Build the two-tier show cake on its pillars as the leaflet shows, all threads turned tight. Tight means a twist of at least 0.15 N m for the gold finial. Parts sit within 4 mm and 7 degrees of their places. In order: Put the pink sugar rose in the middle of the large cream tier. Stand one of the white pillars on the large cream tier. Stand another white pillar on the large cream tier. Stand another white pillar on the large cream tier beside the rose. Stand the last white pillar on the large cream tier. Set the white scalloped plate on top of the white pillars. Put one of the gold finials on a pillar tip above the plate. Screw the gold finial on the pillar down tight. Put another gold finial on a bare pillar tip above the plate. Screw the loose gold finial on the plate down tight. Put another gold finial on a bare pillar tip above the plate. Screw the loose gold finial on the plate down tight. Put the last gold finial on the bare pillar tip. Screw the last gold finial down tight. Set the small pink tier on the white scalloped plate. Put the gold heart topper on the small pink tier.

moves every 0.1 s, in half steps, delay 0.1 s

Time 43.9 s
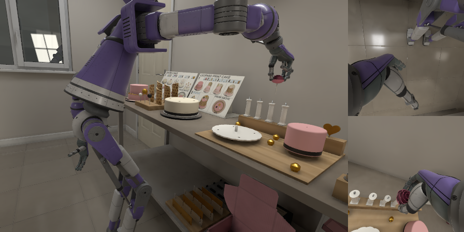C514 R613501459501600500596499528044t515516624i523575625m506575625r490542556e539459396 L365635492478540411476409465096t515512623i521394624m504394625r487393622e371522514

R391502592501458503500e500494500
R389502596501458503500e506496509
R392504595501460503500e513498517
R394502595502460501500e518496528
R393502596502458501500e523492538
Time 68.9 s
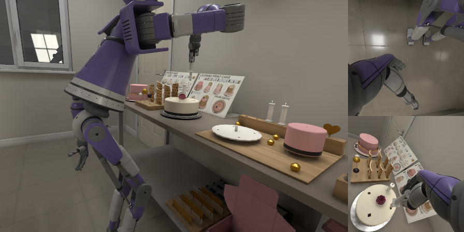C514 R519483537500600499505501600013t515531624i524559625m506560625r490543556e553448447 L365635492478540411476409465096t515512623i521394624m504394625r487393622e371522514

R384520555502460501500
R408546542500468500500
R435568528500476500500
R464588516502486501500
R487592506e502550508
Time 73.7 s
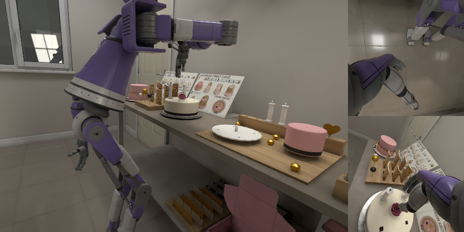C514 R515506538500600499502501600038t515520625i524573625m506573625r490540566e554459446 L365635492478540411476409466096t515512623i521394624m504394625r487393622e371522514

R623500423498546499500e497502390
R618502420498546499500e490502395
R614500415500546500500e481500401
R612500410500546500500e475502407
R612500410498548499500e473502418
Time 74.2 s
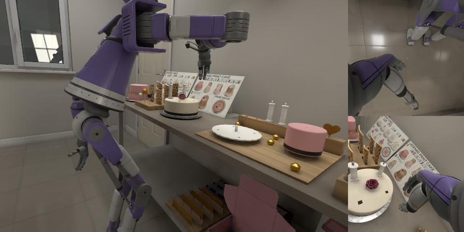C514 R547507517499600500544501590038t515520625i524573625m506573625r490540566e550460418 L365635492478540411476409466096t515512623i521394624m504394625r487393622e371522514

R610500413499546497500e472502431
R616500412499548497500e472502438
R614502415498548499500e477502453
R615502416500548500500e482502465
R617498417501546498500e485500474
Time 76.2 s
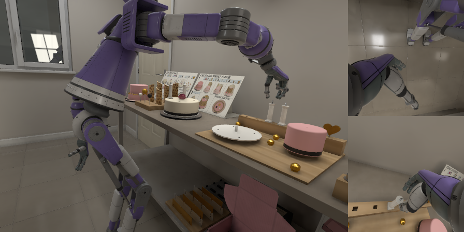C514 R619522465500600500599500511038t515520625i524573625m506573625r490540566e545465405 L365635492478540411476409465096t515512623i521394624m504394625r487393622e371522514

R502544501
R500540500
R499532502
R499524502
R500520500
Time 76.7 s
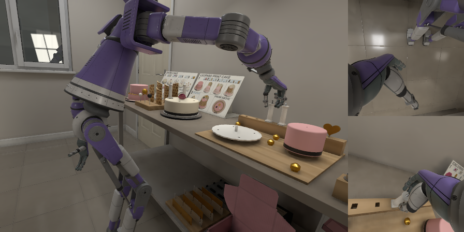C514 R619533465500600500599500511038t515520625i524573625m506573625r490540566e546469407 L365635492478540411476409465096t515512623i521394624m504394625r487393622e371522514

hold
R500504500
R500500500
hold
Rt500503500i500498500m500498500
Rt500506500i500495500m500495500
hold
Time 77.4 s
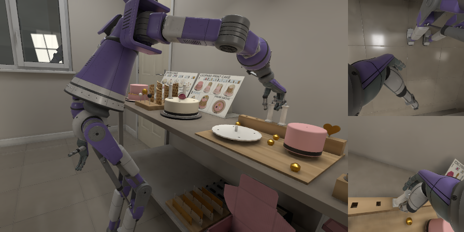C514 R619535465500600500599500511037t515520625i524573625m506573625r490540566e546469407 L365635492478540411476409465096t515512623i521394624m504394625r487393622e371522514

Rt500505500i500495500m500495500
Rt500505500i500495500m500495500
Rt500505500i500495500m500495500
Rt500505500i500495500m500495500
Rt500504500i500495500m500495500
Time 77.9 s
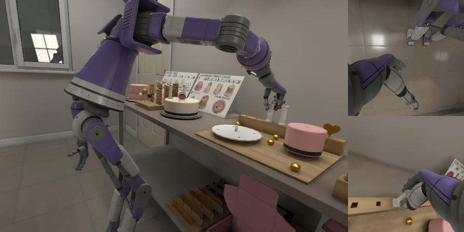C514 R619535465500600500599500511021t515529625i524565625m506565625r490540566e546469407 L365635492478540411476409465096t515512623i521394624m504394625r487393622e371522514

Rt500505500i500495500m500495500
Rt500500499i500495500m501500500
Rt500503499i499499500m500499500
Rt500508498i499498499m500497499r500500499
Rt501513497i499497498m499495498r500500497
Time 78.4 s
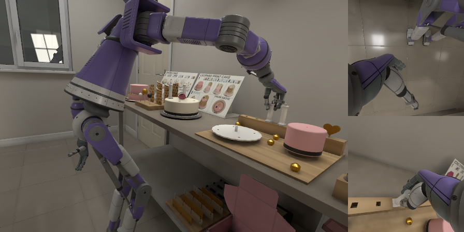C514 R619535465500600500599500511015t515530625i524560626m507562626r490540566e546469407 L365635492478540411476409465096t515512623i521394624m504394625r487393622e371522514

Rt501510498
R500498500t501508498r500500497
R500480500r500500497
R500458500
R500442500t500509497r500501497
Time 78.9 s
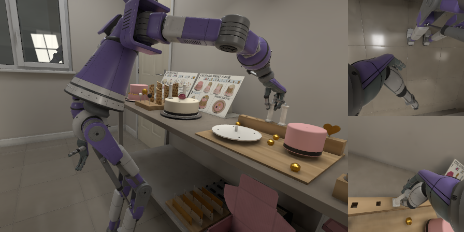C514 R619532465500600500599500511013t515532625i524560625m506561625r490540561e545468406 L365635492478540411476409465096t515512623i521394624m504394625r487393622e371522514

R500432500i499496499r500501497
R500420500e496472491
R500406500m500495498r500501498e499468494
R500386500i499495499r500501498e500466500
R498370503e499464502
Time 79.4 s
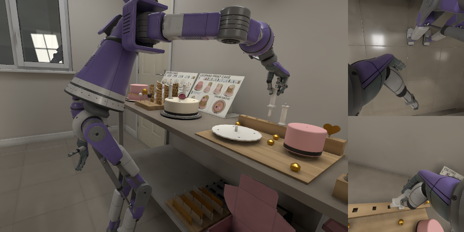C514 R619514465500600500599500511013t515533624i524560625m506561625r490542558e545463405 L365635492478540411476409466096t515512623i521394624m504394625r487393622e371522514

R483370516500492500500t500510498r500501499e500462504
R465388530500482500500t501510497m500494497
R437420555500466500500t501511497i499495498
R413464576499454502500
R401486587500448500500
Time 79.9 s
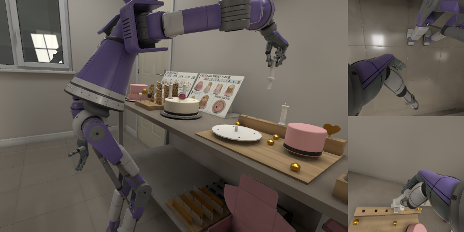C514 R611484471500600500597500524013t515533624i524560625m506561625r490543556e545455405 L365635492478540411476409465096t515512623i521394624m504394625r487393622e371522514

R399498588500448500500e503494507
R395502593502446501500e506490513
R396500591502448501500
R397500589501448503500
R395500593501446503500
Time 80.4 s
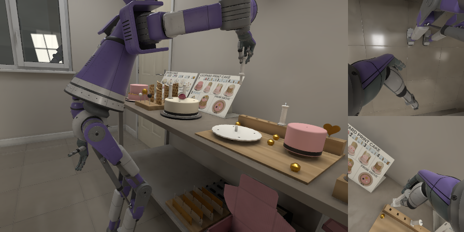C514 R584483495501600500575499566013t515533624i524560625m506561625r490543556e546453408 L365635492478540411476409466096t515512623i521394624m504394625r487393622e371522514

R399502590502446501500
R396502591502446501500e519490561
R397502589502448501500
R399500588500448500500
R401510587499448502500
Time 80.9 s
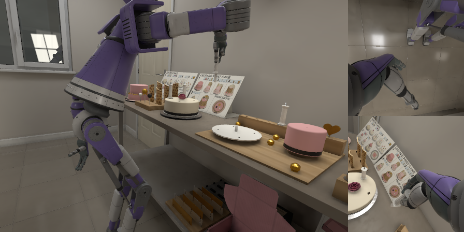C514 R556482519501600500534499594013t515533624i524560625m506561625r490543556e551452423 L365635492478540411476409465096t515512623i521394624m504394625r487393622e371522514

R406518583501452503500e510504582
R428546563502462501500
R454570540502476501500
R479590518502488501500
R494594506
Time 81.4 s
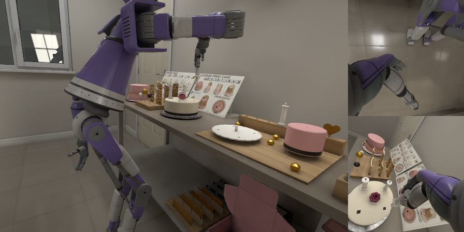C514 R534494538500600500496500600013t515533624i524560625m506561625r490543556e554458442 L365635492478540411476409466096t515512623i521394624m504394625r487393622e371522514

R500578500
R500554500e500520496
R500528500
hold
hold
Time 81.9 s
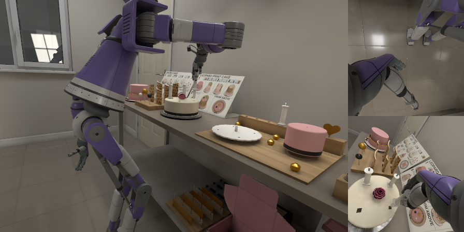C514 R534510539500600500495500600013t515533624i524560625m506561625r490543556e554464442 L365635492478540411476409466096t515512623i521394624m504394625r487393622e371522514

R501500498
hold
R503508499497498501500
R504516500494496501500
R503518502496496502500
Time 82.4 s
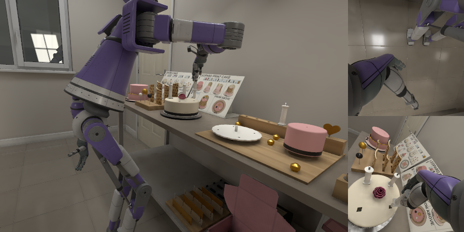C514 R535511538500600499494501600013t515533624i524560625m506561625r490543556e554464442 L365635492478540411476409465096t515512623i521394624m504394625r487393622e371522514

R502516501
R500520500
R500524500t500511497
R500536500
R500544500
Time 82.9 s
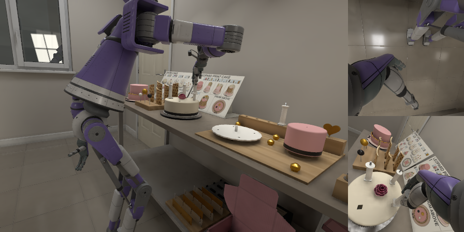C514 R535517539499600498493502600013t515533624i524560625m506561625r490543556e554467442 L365635492478540411476409465096t515512623i521394624m504394625r487393622e371522514

R500546500
R500540500
R500526500
R500508500500500500500
hold
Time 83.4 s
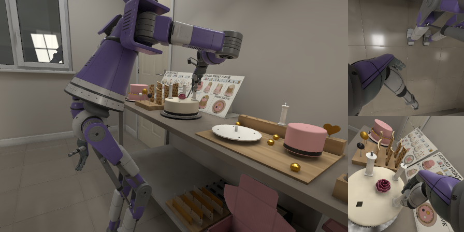C514 R535526539499600498493502600013t515532624i524560625m506561625r490543556e553472443 L365635492478540411476409465096t515512623i521394624m504394625r487393622e371522514

hold
Rt500509498i500497499m500496499
Rt500503500i500499500m500499500
Rt500499500i500501500m500501500
Ri500501500m500501500
Rt500498500i500502500m500502500
Rt500498500i500503500m500503500
Rt500494500i500506500m500506500r500499502
Rt500490499i500510500m500510500r500499505
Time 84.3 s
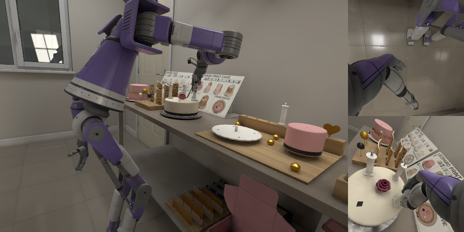C514 R535526538499600498493502600021t515528625i524564625m506565625r490543556e553472443 L365635492478540411476409465096t515512623i521394624m504394625r487393622e371522514

Ri500509500r500497506
Rt500495500r500498506
Rr500499505
hold
R500496500r500500502
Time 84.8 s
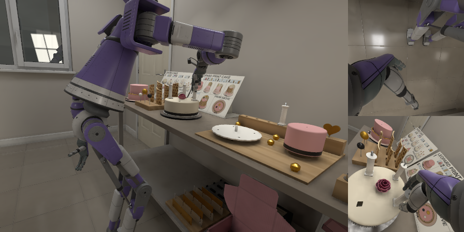C514 R535526538499600498493502600038t515520625i524573625m506573625r490540564e553472443 L365635492478540411476409465096t515512623i521394624m504394625r487393622e371522514

R500480500
R500462500
R502446501e503466502
R501438498
R509432494500504500500
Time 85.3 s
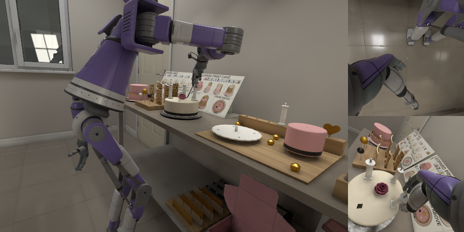C514 R535517539499600498493502600038t515520625i524573625m506573625r490540566e554469443 L365635492478540411476409465096t515512623i521394624m504394625r487393622e371522514

R522438480500508500500
R555458449500520500500
R586486419500530500500
R604498404500538500500e485494399
R603502406500538500500e480494407
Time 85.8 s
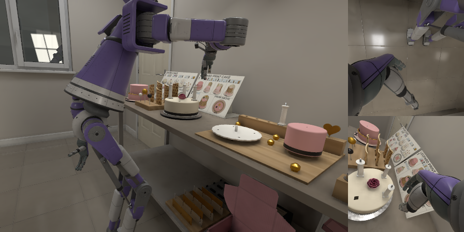C514 R549506526499600499510501599038t515520625i524573625m506573625r490540566e553463431 L365635492478540411476409466096t515512623i521394624m504394625r487393622e371522514

R600500407500538500500e476496414
R601500405498538499500
R604500404499538497500
R603500406499536497500
R604500404498538499500
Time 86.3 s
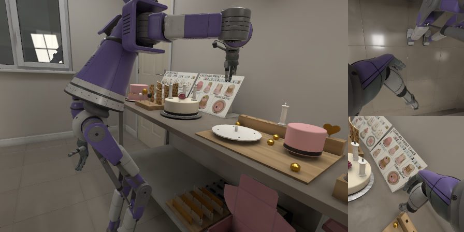C514 R579506498499600500547501588038t515520625i524573625m506573625r490540566e545463406 L365635492478540411476409465096t515512623i521394624m504394625r487393622e371522514

R601500405500538500500
R601500405501538498500e481494470
R601500405499538497500e488492481
R603498406499538497500e493496489
R603504406498538499500e500502500
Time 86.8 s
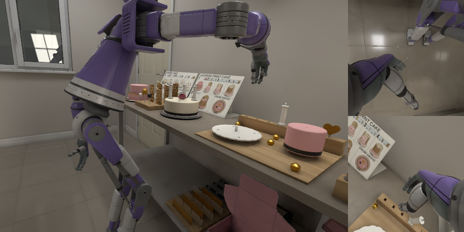C514 R606507472499600500575501567038t515520625i524573625m506573625r490540566e541462399 L365635492478540411476409466096t515512623i521394624m504394625r487393622e371522514

R601506410499536497500e505502508
R591518418499534497500e507502511
R568542436499526497500
R544560459499516497500
R521560482
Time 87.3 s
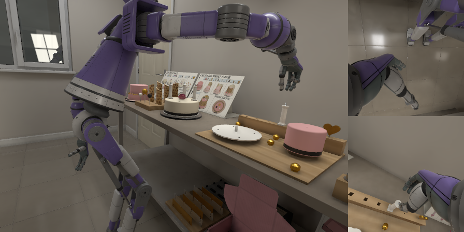C514 R627514453500600500589500545038t515520625i524573625m506573625r490540566e543464401 L365635492478540411476409466096t515512623i521394624m504394625r487393622e371522514

R508548495498502499500
R502528501
hold
hold
hold
R499514502
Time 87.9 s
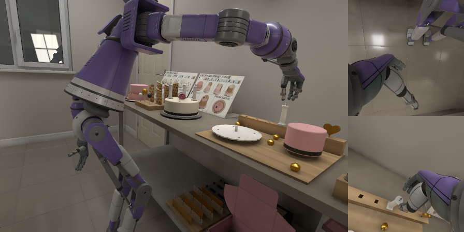C514 R628521452500600499590500544038t515520625i524573625m506573625r490540566e543466402 L365635492478540411476409465096t515512623i521394624m504394625r487393622e371522514

R499528502
R499542502
R499546502
R499542502
R499532502
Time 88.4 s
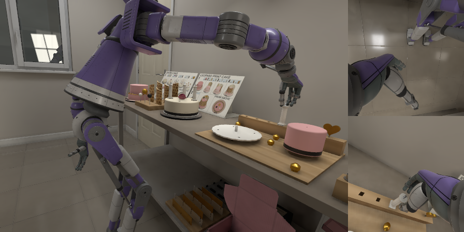C514 R627530453500600499590500544038t515520625i524573625m506573625r490540566e544469403 L365635492478540411476409465096t515512623i521394624m504394625r487393622e371522514

R500524500
R500520500
R500512500
hold
hold
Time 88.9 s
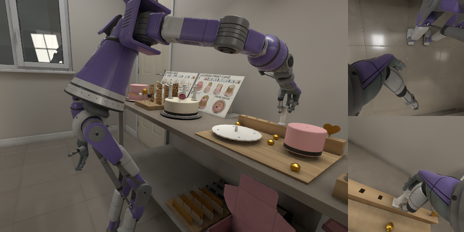C514 R628535453500600500590500544038t515520625i524573625m506573625r490540566e544471404 L365635492478540411476409465096t515512623i521394624m504394625r487393622e371522514

hold
Rt500506500i500495500m500495500
hold
Rt500506500i500495500m500495500
Rt500505500i500495500m500495500
Rt500505500i500495500m500495500
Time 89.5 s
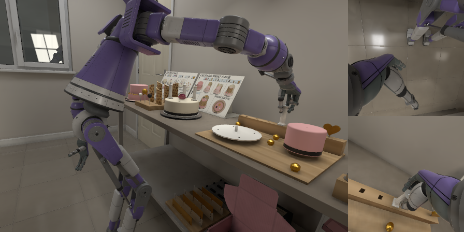C514 R627535453500600499590500544027t515526625i524568625m506568625r490540566e544471404 L365635492478540411476409465096t515512623i521394624m504394625r487393622e371522514

Rt500505500i500495500m500495500
Rt500505500i500495500m500495500
Rt500505500i500495500m500495500
Rt500501500i500495500m501500500
Rt500502499i499499500m500499499
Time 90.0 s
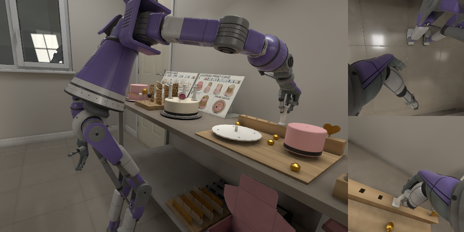C514 R627535453500600500590500544015t515531625i524560626m506562626r490540566e544471404 L365635492478540411476409465096t515512623i521394624m504394625r487393622e371522514

Rt500507498i499499499m500497499
Rt501512497i499497499m500494498r500500497
R500488500t501510497m500495498
R500468500i499496499r500500497
R500448500r500500497
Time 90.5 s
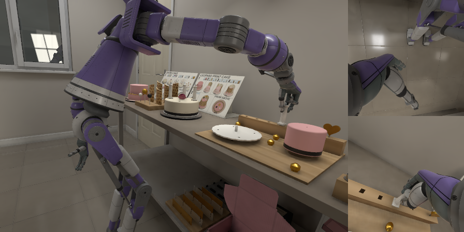C514 R627532453500600500590500544013t515533624i524560626m506561625r490540563e544470403 L365635492478540411476409465096t515512623i521394624m504394625r487393622e371522514

R500436500
R500424500t500510497r500500497e499472494
R500406500i500496498m500495498r500501497
R500388500
R499376502r500501498
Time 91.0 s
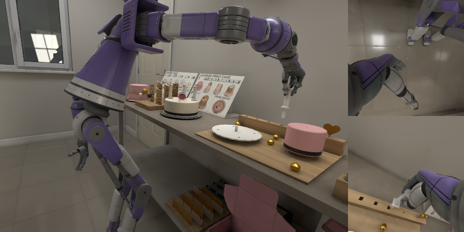C514 R627510453500600500590500544013t515533624i524560625m506561625r490541558e543463402 L365635492478540411476409465096t515512623i521394624m504394625r487393622e371522514

R485368509502494501500t501511497i499495499m500494498r500501498
R458380526500484500500t501512497
R429408543500474500500r500501499
R402450559499464502500m499493497r500501499e486486477
R387480569499456502500e482492472
